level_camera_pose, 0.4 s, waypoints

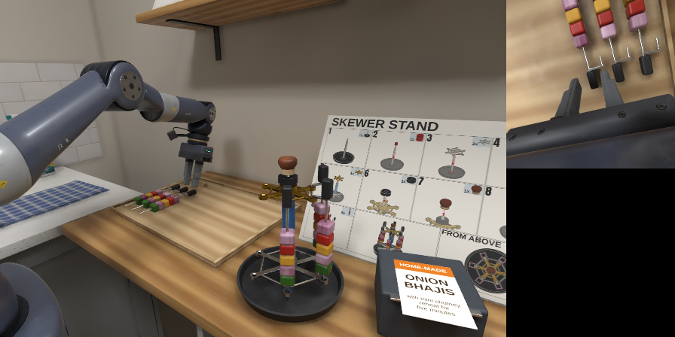R -212 303 851, -22 94 -26, -76 1 65, 32. Base. Camera 1272, -1 30 95, 100 5 0
R447576463478594474424501565032 B500500500

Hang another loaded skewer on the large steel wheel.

R447584463478594474424501565025
